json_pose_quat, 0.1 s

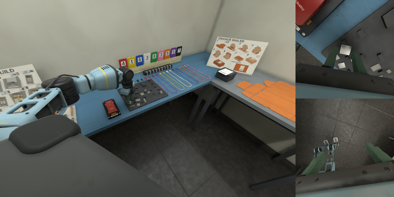R 335 -384 1141, 0 0 -100, 0 -100 0, 110. L 573 411 856, -1 0 -100, 99 15 -1, 38. Base. Head 29 43. Camera 155 40 1380, 64 35 -68, 48 -88 0
{"right": {"position": [0.335, -0.384, 1.141], "rotation": [0.002, 1.000, 0.000, 0.001], "gripper": 0.110}, "left": {"position": [0.573, 0.411, 0.856], "rotation": [0.002, -0.654, -0.757, 0.003], "gripper": 0.038}, "base": [0.000, 0.000, 0.000], "head": [0.499, 0.751]}

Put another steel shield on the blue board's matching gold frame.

{"left": {"position": [0.576, 0.410, 0.854], "rotation": [0.001, -0.652, -0.758, 0.002]}}
